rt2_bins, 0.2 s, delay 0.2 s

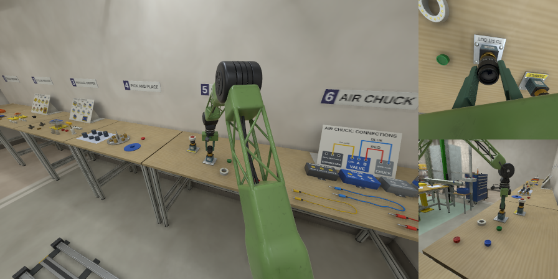R 893 121 100, 0 0 -100, 5 100 0, 38. Base. Camera 31 188 639, 88 -6 -46, -7 -100 0

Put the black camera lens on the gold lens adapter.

0 128 127 123 128 128 126 186 128 128 128
